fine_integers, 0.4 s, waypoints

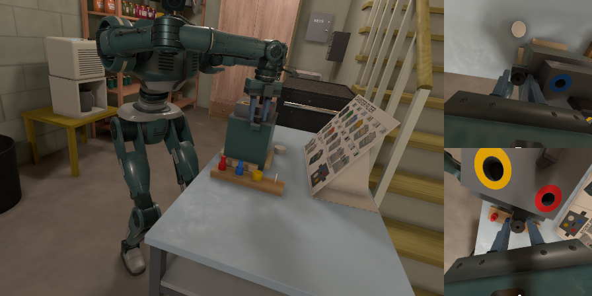R 474 85 205, 0 0 -100, 42 91 0, 35. L 359 277 203, 0 0 -100, 46 -89 0, 35. Base. Camera 1000 -583 433, -65 65 -39, 66 74 13
47383,8500,20450,6803,30655,-25,3521,35888,27734,20292,-30491,-7467,5,3525,0,0,0

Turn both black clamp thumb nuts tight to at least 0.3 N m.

47382,8498,20450,-4772,31033,-2,1821,35871,27725,20310,-25725,-18012,15,1825,0,-2,-3
